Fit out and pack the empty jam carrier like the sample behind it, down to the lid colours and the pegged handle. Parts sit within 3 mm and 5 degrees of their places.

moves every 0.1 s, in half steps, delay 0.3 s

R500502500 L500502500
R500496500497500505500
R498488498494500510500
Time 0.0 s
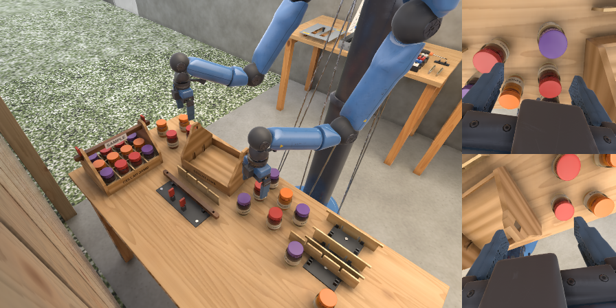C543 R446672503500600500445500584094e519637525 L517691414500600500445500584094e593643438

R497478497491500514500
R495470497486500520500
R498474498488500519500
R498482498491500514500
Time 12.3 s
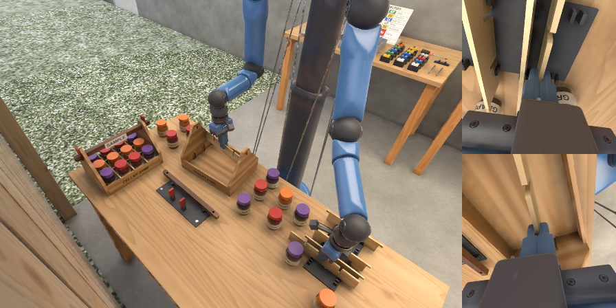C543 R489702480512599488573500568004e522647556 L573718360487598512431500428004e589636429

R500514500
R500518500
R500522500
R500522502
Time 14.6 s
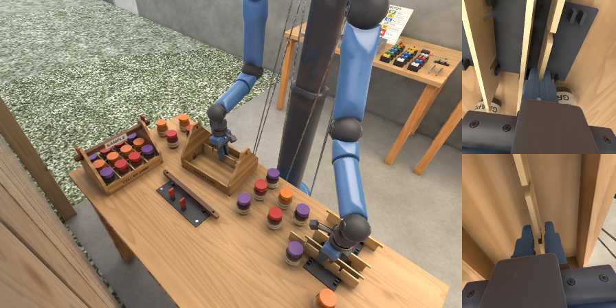C543 R489718480514598489562500579018e521647554 L573718360487598512431500428004e589636429

R499458506 L498448502
R495454515500500500540 L493436506
R488448538500500500540 L483432514500498500500
R483446559500502500540 L470432523
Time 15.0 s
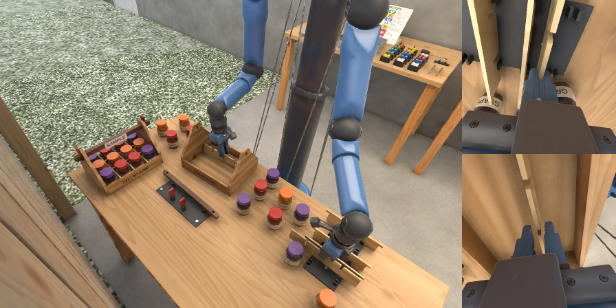C543 R489712480514598489562500579018e521647555 L573713360487598512431500428004e589637430

R478448577500502500540 L455438537502498500500
R472452584502500500540 L441446548502496500500
R466458586502500500531 L429458559500496502500
R458466585 L422468563
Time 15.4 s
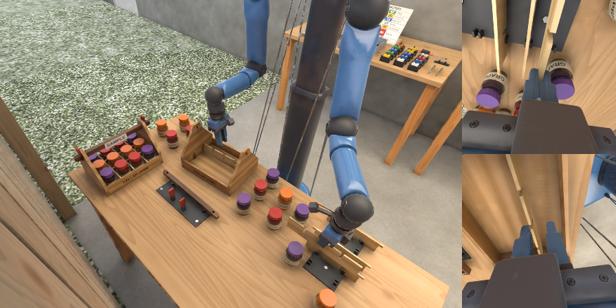C543 R486700490513598489562501578030e526646559 L568697364487599511432500427004e589639435

R449478583 L418480565502498502500
R440490581 L417488568
R431504575 L417492570502500502500
R424516570500502500500 L419496569503502503500
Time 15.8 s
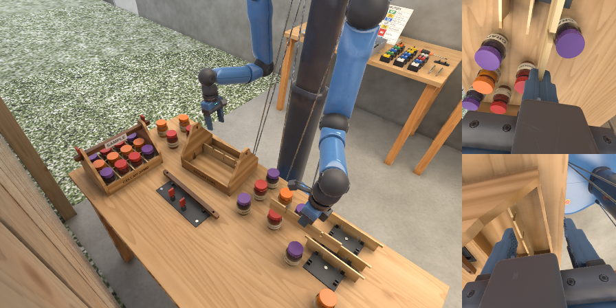C543 R477691509514598489563500578068e534645560 L552688377486598511434499425004e586643444

R418522565 L417500570503504503500
R416526562502504500500 L418502572502506502500
R415526558502506500500 L420504573502508502500
R416526554502506502500 L422504575503512503500
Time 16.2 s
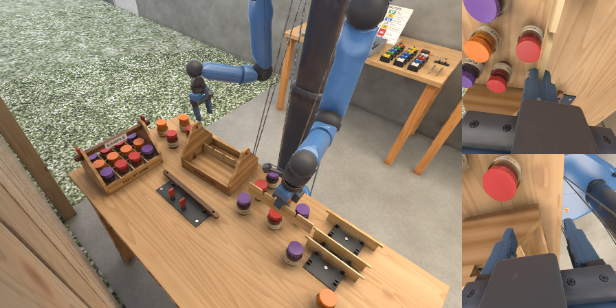C543 R462692525514598488563501577068e532646552 L534686392486598513433500425004e583644452

R425522548502506502500 L422506575503514503500
R437518539502506502500 L425508576503516503500
R457514526500506502500 L427508578503520503500
R475508516 L428510580503524503500
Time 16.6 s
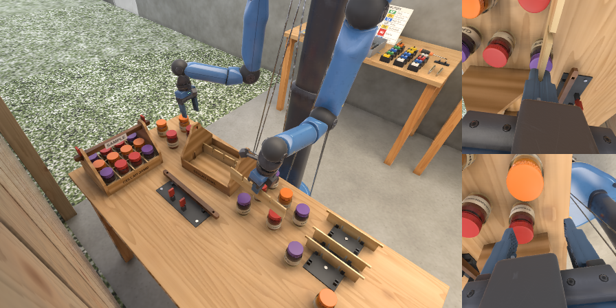C543 R444697537514598488566500575068e517647548 L516687409486598515428500431004e580645456

R488504509 L430512579503526503500
L432512581502526502500
L432514583502528502500
L437516586502528502500
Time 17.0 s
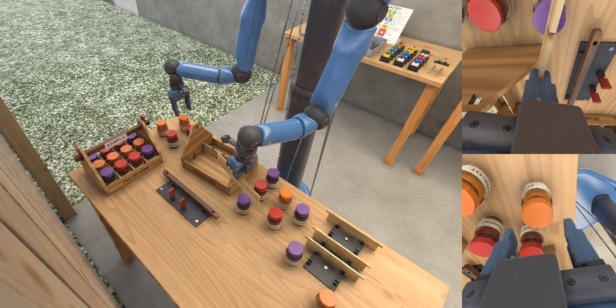C543 R436699542513598487569500573068e508647548 L499688427487597519418500443004e574644459

L442520587502526502500
L446522588500522502500
L459526583498508500500
L473530574496492499500
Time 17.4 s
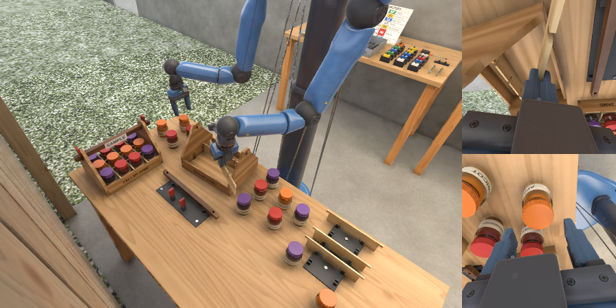C543 R435699542513598488569500573068e508647548 L485691446491597523408500462004e566642461

L491528553493480497500
L504524536493474497500
L507518521494478499500
L504512509496486499500
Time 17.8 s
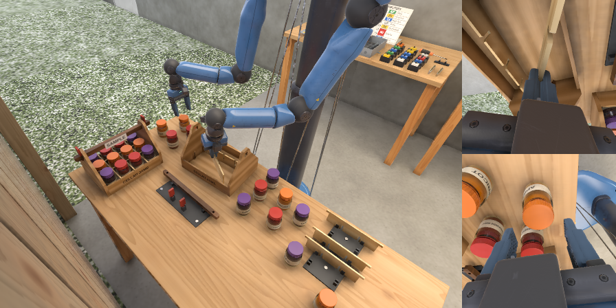C543 R435699543513598488569500573068e508647548 L477697463492598520407500463004e560640465

L503506503498492498500
hold
hold
hold
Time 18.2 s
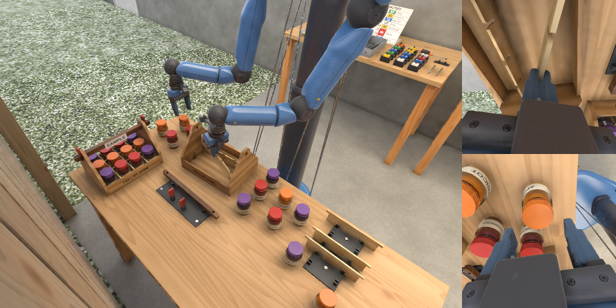C543 R436699543513598488569500573068e508647548 L478700467491598515413500450004e563642468

L500502500502492500500
L500504500502482500500
L500508498500474500500
L498510498498468500500
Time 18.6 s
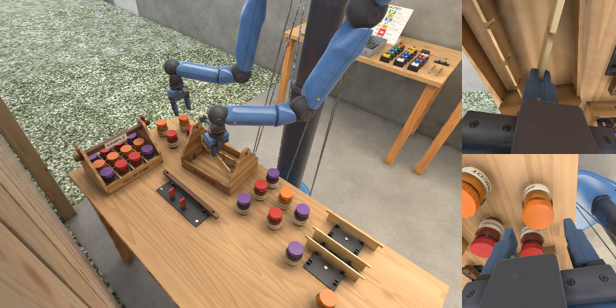C543 R435699543513598488569500573068e508647548 L478700467491598515414500449004e563642469

L498508500500466500500
L498508500500468502500
L500510498500476500500
L500512498500486500500
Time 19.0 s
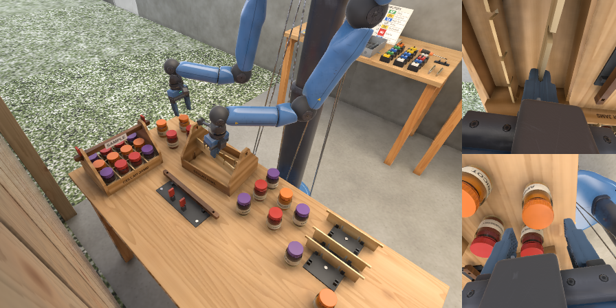C543 R435699542513598488569500573068e508647548 L478702467488598513427500432004e564642469

L500514500
L500518502
L500522500500500500500
L500522500
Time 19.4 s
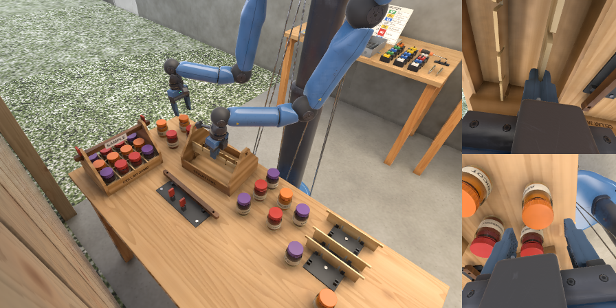C543 R435699543513598488569500573068e508647548 L478704467486598511438500421004e565643469

L500526500
L500530500
L500534500
L500534500
